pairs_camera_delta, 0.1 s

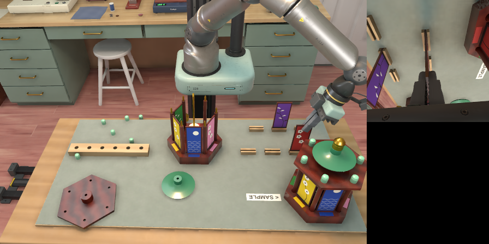R 378 14 980, -38 67 63, -4 68 -74, 3. Camera 820, -4 -74 -67

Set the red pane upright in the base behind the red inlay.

position x=+0 y=-4 z=-4 grip=-3
